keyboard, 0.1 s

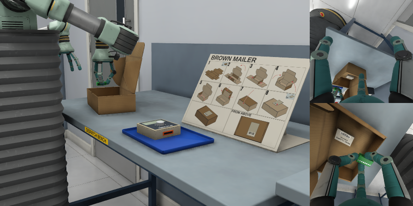R -233 190 1429, 0 100 0, -93 0 -37, 18, tips 0 -16 146, 15 9 147, -15 8 147. L -482 166 1772, 12 99 -7, -1 8 100, 142, tips 0 82 147, 71 -41 147, -72 -41 146. Base. Camera 1125, 0 20 98, 100 0 0

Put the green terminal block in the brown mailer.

R> d1 f7 x15
